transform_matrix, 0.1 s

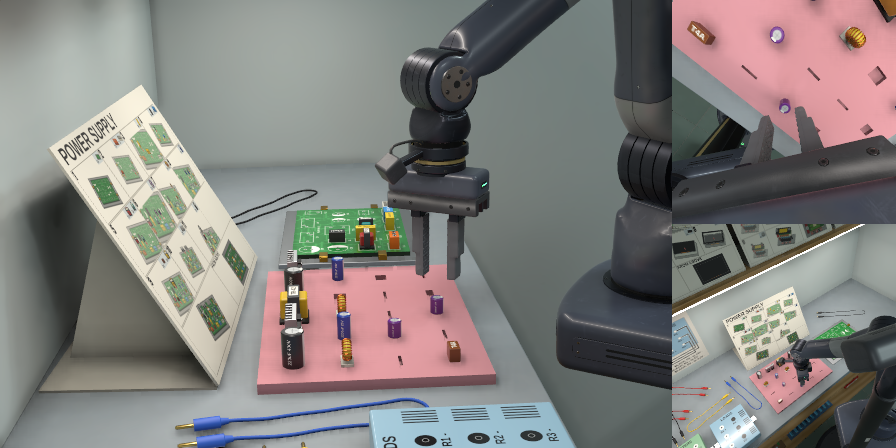R 258 317 72, 0 1 -100, 100 5 0, 29. Camera -204 1293 453, 50 -81 -29, -85 -52 -3
matrix: -0.054 0.999 0.000 0.258 0.999 0.054 0.007 0.317 0.007 0.001 -1.000 0.072; gripper: 0.029

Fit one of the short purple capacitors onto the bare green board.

matrix: -0.054 0.999 0.000 0.258 0.999 0.054 0.007 0.316 0.007 0.000 -1.000 0.069
